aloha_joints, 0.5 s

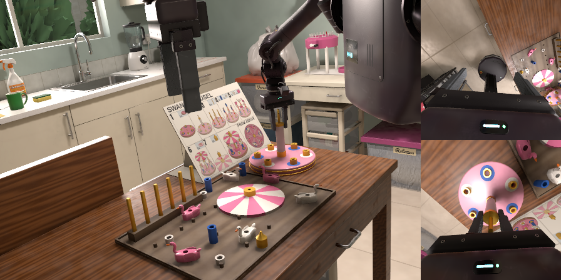R joints 59 111 -101 80 -51 17 -39, 151 -701 145, 0 0 -100, 98 22 0, 33. L joints 149 30 -126 106 -76 46 167, 444 158 478, 0 0 -100, 21 -98 0, 110. Torso joints 809. Base. Camera 423 703 586, -1 -95 -31, -99 6 -13
[2.598, 0.532, -2.205, 1.851, -1.335, 0.805, 2.910, 1.00, 1.023, 1.936, -1.763, 1.388, -0.895, 0.298, -0.678, 0.30, 0.809, 0.000, 0.000, 0.000]

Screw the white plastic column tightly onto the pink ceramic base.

[2.597, 0.535, -2.206, 1.853, -1.334, 0.802, 2.911, 1.00, 1.264, 1.951, -1.872, 1.360, -1.016, 0.225, 0.328, 0.23, 0.809, 0.000, 0.000, 0.000]
